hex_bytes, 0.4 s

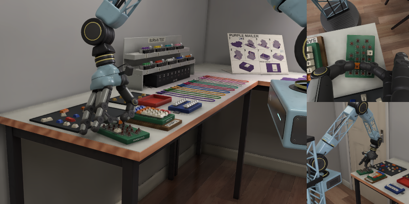R -88 309 982, 28 93 -26, -69 1 -72, 11, tips 0 -19 158, 30 112 167, 0 15 160, -30 111 168. Camera 340, 1 24 97, 100 -4 0

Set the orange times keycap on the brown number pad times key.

7ED80382D7F68097FCFFF800800800800800800800800800800800800
